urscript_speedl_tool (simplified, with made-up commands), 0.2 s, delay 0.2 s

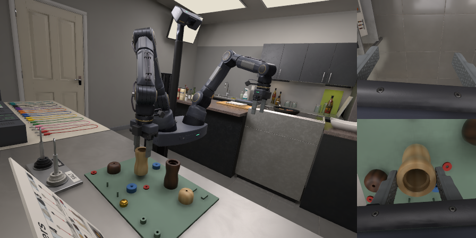R -109 312 644, 0 100 0, 81 0 -59, 54. L 462 152 964, 0 100 0, 71 0 71, 110. Base. Camera 1291, 3 25 97, 99 -11 0

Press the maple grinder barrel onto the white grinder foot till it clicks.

right: speedl(in_tool([-0.143, -0.101, -0.158, 0.02, 0.00, -0.05]), a=5)
right: rq_move(149)
left: speedl(in_tool([0.000, 0.000, 0.000, 0.00, 0.00, 0.00]), a=5)
left: rq_move(0)
set_base([0.000, 0.000, 0.00])
